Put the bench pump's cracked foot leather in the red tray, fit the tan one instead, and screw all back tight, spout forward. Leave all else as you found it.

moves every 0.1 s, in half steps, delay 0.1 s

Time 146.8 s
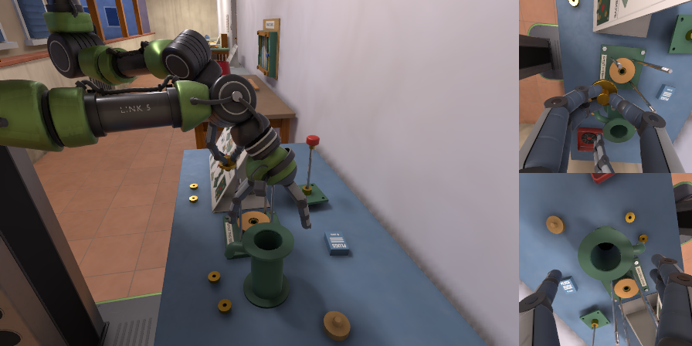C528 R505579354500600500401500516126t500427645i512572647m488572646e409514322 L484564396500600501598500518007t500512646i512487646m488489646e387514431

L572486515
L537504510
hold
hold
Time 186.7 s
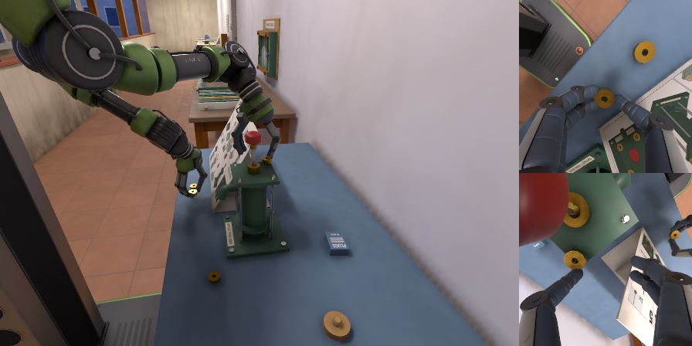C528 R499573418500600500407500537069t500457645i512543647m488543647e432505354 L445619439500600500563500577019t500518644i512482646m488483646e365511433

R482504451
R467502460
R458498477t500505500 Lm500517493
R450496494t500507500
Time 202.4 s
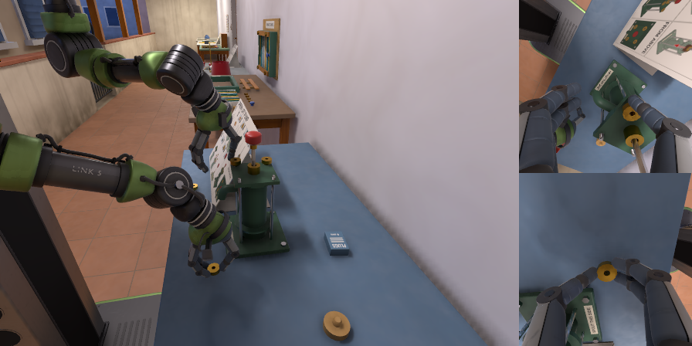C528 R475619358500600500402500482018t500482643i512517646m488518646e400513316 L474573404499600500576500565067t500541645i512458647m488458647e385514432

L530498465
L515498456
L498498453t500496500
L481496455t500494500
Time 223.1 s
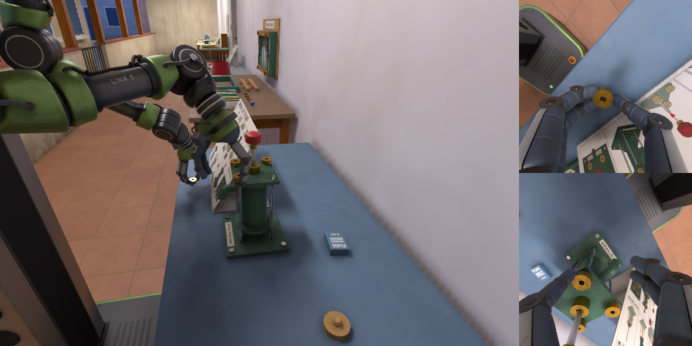C528 R478573385500600500406500533077t500448645i512543647m488543647e410514323 L441619459500600500563500577018t500516644i512481646m488482646e365511423

R448488536t500512500
R464490533t500509500
Rt500501500
R493498505t500497500
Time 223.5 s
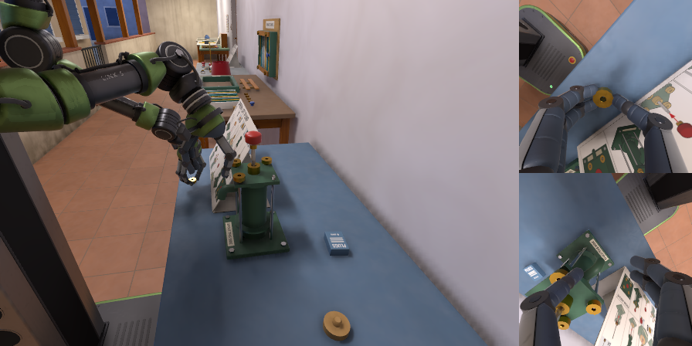C528 R470571390500600500406500533066t500460645i512543647m488543647e409514322 L440619459500600500563500577018t500516644i512481646m488482646e365511423

hold
Lt500475488i500527487m500527487
hold
Rt500499500
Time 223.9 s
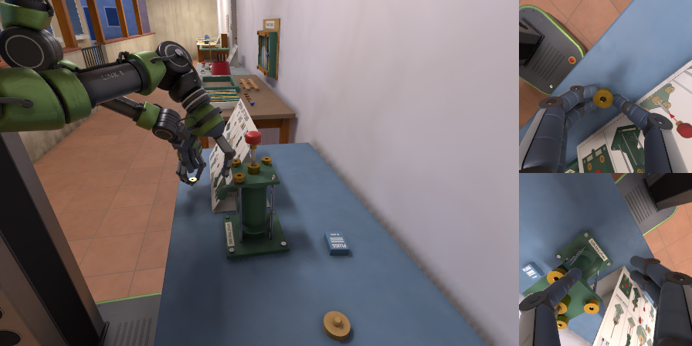C528 R470571390500600500406500533069t500457645i512543647m488543647e409514322 L441619459500600500563500577018t500517644i512482646m488483646e365511423

hold
L500500502
hold
hold
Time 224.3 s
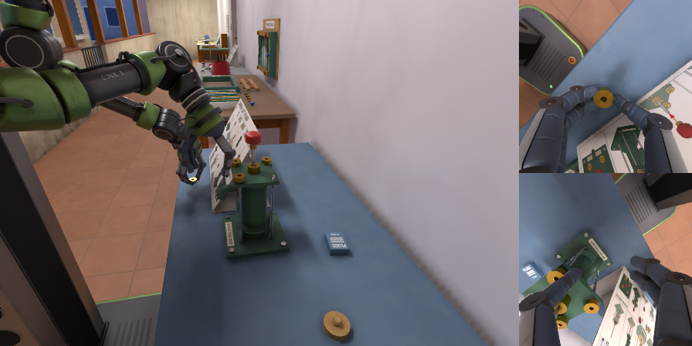C528 R470571391500600500406500533069t500456645i512543647m488543647e409514322 L441619459500600500563500577018t500517644i512482646m488483646e365511423

hold
R514500521
R530502541
R552504535
R561506513
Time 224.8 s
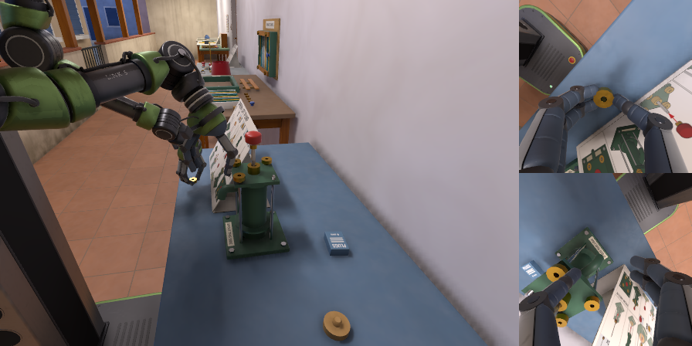C528 R472572393500600500406500533069t500456645i512543647m488543647e411514325 L441619459500600500563500577018t500517644i512482646m488483646e365511423

R554506485
R540506467
R520504455
R502504451t500497501
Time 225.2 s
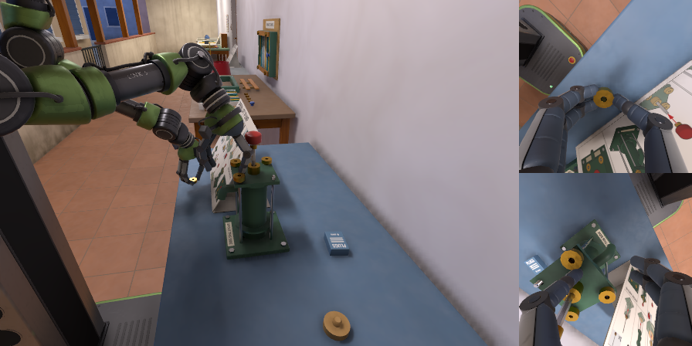C528 R481572394500600500406500533067t500458645i512543647m488543647e414513329 L441620460500600500563500577018t500517644i512482646m488483646e365511423

R484502452t500498501
R470502459
R458500475t500505500
R451498492t500507500
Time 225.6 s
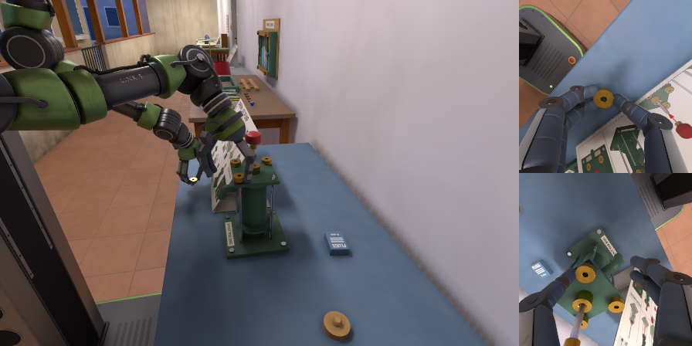C528 R481573387500600500405500533076t500450646i512543647m488543647e411514325 L441620459500600500563500577018t500517644i512482646m488483646e365511423

R444492515t500509500
R443490537t500511500
R471490559t500512500
R506494569
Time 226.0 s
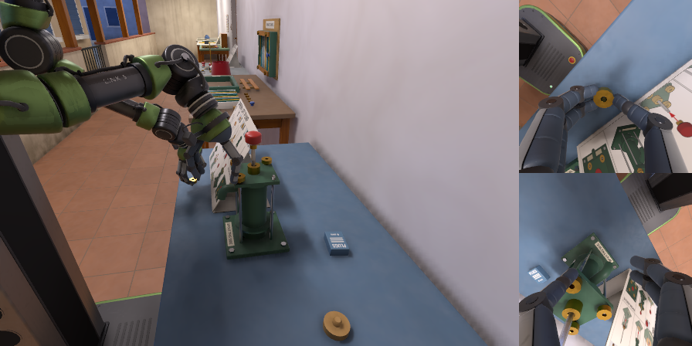C528 R473573387500600500406500534072t500453646i512543647m488543647e409514322 L441619459500600500563500577018t500517644i512482646m488483646e365511423

R540502545t500500499
R556506514t500497500
R552506484t500496500
R538506465
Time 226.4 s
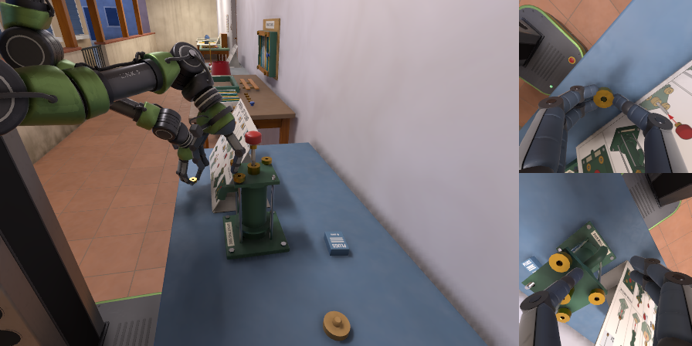C528 R478573395500600500406500533068t500458645i512543647m488543647e414513329 L441620460500600500563500577018t500517644i512482646m488483646e365511423

R519502457
R502502449t500496500
R484502450
R470502459
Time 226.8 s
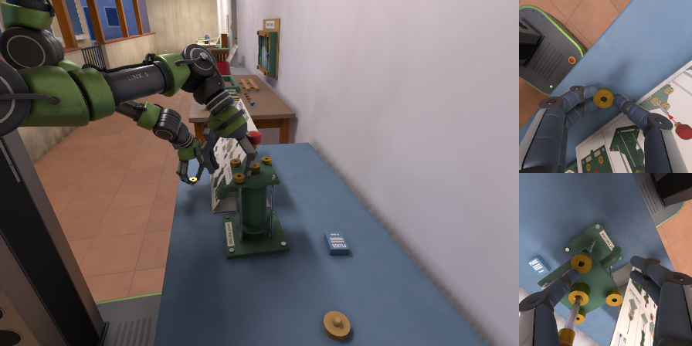C528 R482573390500600500405500532074t500452645i512543647m488543647e412514326 L441620460500600500563500577018t500517644i512482646m488483646e365511423

R458500475t500505500
R451498492t500507500
R444494515t500509501
R443490537t500511501
